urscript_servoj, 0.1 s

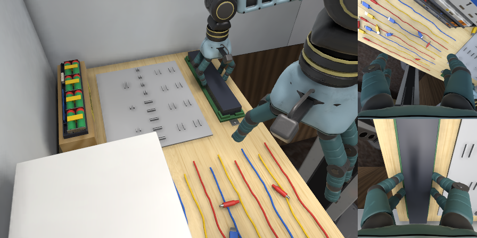R joints -41 -1 37 116 23 -81 -4, 146 -427 37, 0 0 -100, 87 -49 0, 49, tips 18 -32 131, 19 34 131, -19 34 131, -19 -32 131. L joints 79 -2 -87 71 -102 89 -18, 457 -84 268, 0 0 -100, 0 -100 0, 112, tips 19 66 131, 19 -66 131, -19 -66 131, -19 66 131. Torso joints 862. Base. Camera 716 -43 561, -51 -46 -73, -68 73 0
servoj([-0.7219, -0.0097, 0.6515, 2.0193, 0.4087, -1.4188, -0.0728]) # right
rq_move(143) # right
set_thumb([0.018, -0.032, 0.131]) # right
set_index([0.019, 0.034, 0.131]) # right
set_middle([-0.019, 0.034, 0.131]) # right
set_ring([-0.019, -0.032, 0.131]) # right
servoj([1.3708, -0.0343, -1.5179, 1.2337, -1.7793, 1.5612, -0.3067]) # left
rq_move(0) # left
set_thumb([0.019, 0.066, 0.131]) # left
set_index([0.019, -0.066, 0.131]) # left
set_middle([-0.019, -0.066, 0.131]) # left
set_ring([-0.019, 0.066, 0.131]) # left
set_torso([0.862])
set_base([0.000, 0.000, 0.0000])

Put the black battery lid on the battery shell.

servoj([-0.7151, -0.0173, 0.6567, 2.0191, 0.4028, -1.4234, -0.0807]) # right
rq_move(160) # right
set_thumb([0.018, -0.031, 0.131]) # right
set_index([0.019, 0.035, 0.131]) # right
set_middle([-0.019, 0.035, 0.131]) # right
set_ring([-0.019, -0.031, 0.131]) # right
servoj([1.3708, -0.0350, -1.5179, 1.2328, -1.7792, 1.5613, -0.3071]) # left
set_base([0.000, 0.000, 0.0002])
